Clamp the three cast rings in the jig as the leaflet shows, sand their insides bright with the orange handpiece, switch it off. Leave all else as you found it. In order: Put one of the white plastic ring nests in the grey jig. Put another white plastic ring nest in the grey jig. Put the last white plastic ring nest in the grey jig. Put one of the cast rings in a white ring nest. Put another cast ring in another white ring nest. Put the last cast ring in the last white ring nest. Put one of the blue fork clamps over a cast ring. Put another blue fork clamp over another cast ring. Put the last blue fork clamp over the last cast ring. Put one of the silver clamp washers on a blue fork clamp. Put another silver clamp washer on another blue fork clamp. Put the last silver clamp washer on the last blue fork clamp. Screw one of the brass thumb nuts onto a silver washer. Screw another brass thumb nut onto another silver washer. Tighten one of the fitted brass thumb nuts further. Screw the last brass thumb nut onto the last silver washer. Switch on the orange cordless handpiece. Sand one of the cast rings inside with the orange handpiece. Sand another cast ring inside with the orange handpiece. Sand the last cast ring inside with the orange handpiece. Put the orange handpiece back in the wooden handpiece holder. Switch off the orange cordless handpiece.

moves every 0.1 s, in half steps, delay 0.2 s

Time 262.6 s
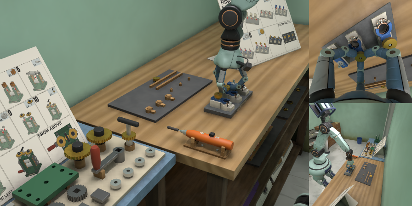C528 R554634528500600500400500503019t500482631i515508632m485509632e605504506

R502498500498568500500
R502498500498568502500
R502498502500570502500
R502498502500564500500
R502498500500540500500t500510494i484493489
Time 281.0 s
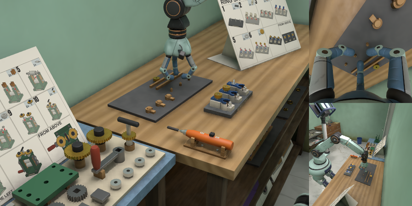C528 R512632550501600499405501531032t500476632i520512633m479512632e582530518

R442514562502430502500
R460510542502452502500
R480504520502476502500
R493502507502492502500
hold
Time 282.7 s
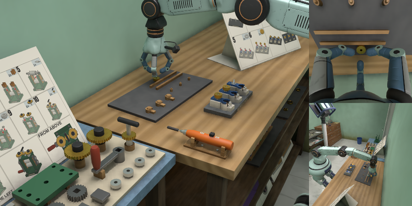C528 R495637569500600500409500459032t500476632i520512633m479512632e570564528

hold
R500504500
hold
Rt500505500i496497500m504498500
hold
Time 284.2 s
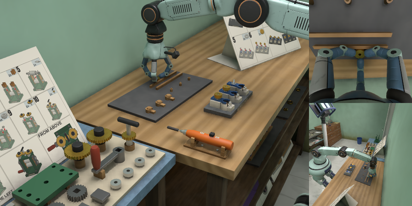C528 R494641569500600500409500459020t500479632i516509632m487507632e570565528

R500484500
R504468500498496500500
R523466492500482500500t500504498i495497497m503499498
R546474481500466500500i494496496m504499498
R567476471500452500500t500505497m505498498
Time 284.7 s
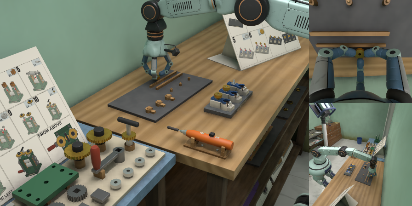C528 R495638568500600500409500458019t500479633i515509633m487507632e571563528

R587480465500438500500i493495495m506498497
R598480460500428498500t500506496i492495494m506497496
R604482457500424498500i491494494m507497495
R604486457500424498500
R604488457498424498500
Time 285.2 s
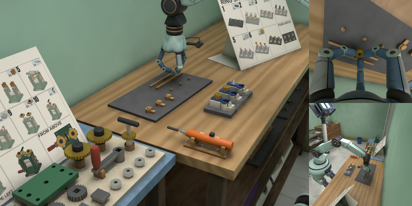C528 R514632561499600500440499420019t500480632i515509632m487507632e583531522

R604488459498424498500
R604488459500424498500
R604490457500424496500
R602490457500424496500
R589494465500432498500
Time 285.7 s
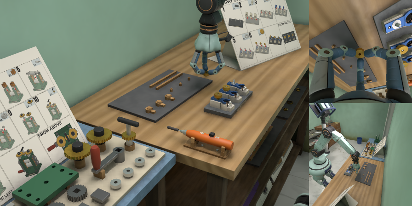C528 R542628550499600499507499400019t500480632i515509632m487507632e600510514

R568500473500450498500
R541504484500470498500
R517502492498486498500
R504500498498496498500
Rt500507496i491493493m507497496
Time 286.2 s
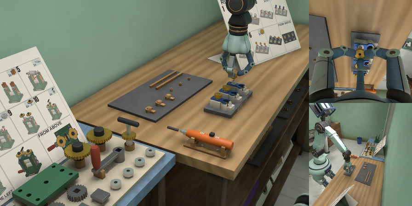C528 R563627541499600499557500418019t500480632i515509633m487507632e613501508

hold
R500502500502500498500
R496506500504500496500
R494508501
R496506498
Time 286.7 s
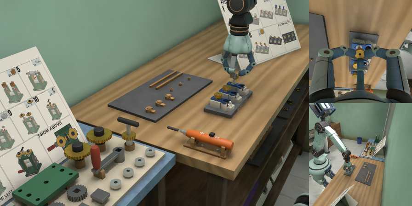C528 R563627541501600499558499419019t500480632i515509632m487507632e612501508

R500504500
R500508500
R500512498
R500512498
R500512498
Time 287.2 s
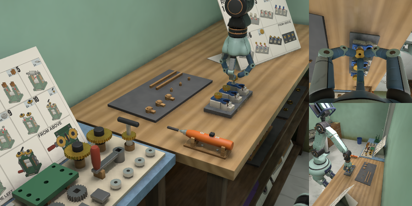C528 R563629541502600500558499419019t500480632i515509632m487507632e611502509

R500512498
R500500500
hold
R500500498
hold
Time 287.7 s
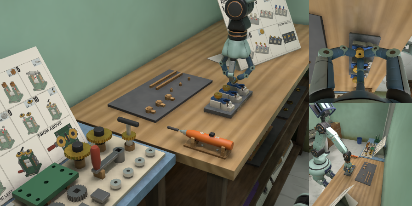C528 R563631541502600500558499419019t500479632i515509632m487507632e610503509

Ri490494492m506498497
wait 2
R500492498
R500480498
R500478498
R500486498t500505498i495497499m506496496
hold
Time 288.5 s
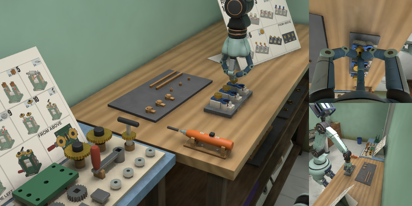C528 R562628541502600500558499419007t500485629i508504627m491506630e611502509

Rt500501504i502502506m501499503
Rt500501504i500501505m500500504
Rt500502503i499500504m501499503
Rt500504501i497499501m503498501
Rt500492500i509506500m491506500
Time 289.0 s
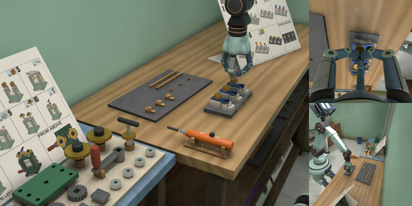C528 R562627541502600500558499419003t500488632i508504632m493504632e612501508

R500502504500500502500t500490500i510506499m489507499
R503504508500500504500t500495500i506504500m494504500
Rt500493500i508505500m492504500
Rm494503500
hold
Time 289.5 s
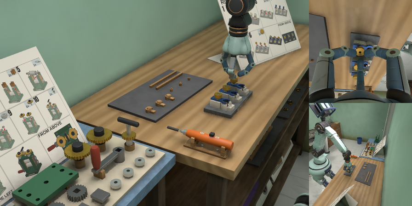C528 R563628542501600500558500419019t500482633i515509632m485509632e612501508

Ri502501500
hold
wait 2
R500514500
R498526500
R498526500
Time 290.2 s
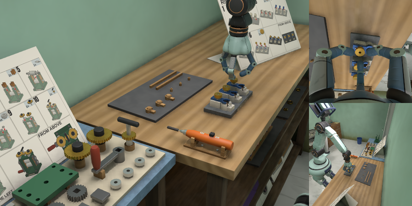C528 R563628542500600500558500419032t500476633i521512632m479512633e612501508

R500520500500500502500
R500512500
hold
hold
Rt500506500i496498500m504498500
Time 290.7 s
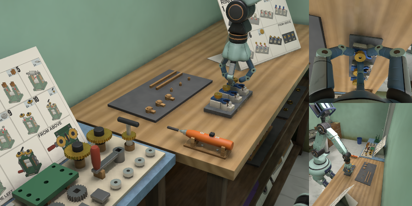C528 R563633542500600500558500419032t500476633i521512632m479512633e609503510

hold
Rt500505500i496498500m504498500
Rt500499500i496497500m504498500
Ri500499500m504497500
Rt500500499i499499499m501500499
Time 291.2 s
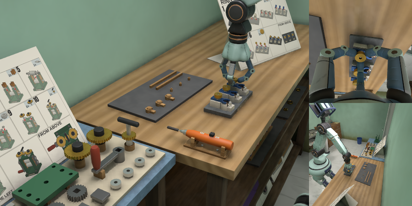C528 R562633542500600500558500419024t500481633i517510632m483510633e609504510

Rt500504497i496498497m503498497
Rt500506497i493497496m506497496
hold
Ri494496497
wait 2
R500500500498546500500
R500500500498590500500
R500500500500608500500
